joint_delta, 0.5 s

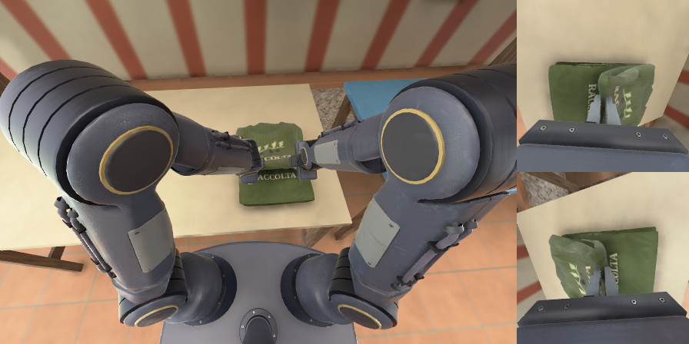R joints -60 31 -50 130 3 7 -84, 422 -131 149, 45 4 -89, -89 -7 -45, 7. L joints -62 36 -32 124 -44 18 -12, 410 29 149, 45 -2 -89, 89 7 45, 8. Torso joints 533. Base. Camera 40 0 732, 52 0 -86, 1 -100 0

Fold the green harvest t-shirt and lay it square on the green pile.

R521517529559503429508497 L430553452547487435572499
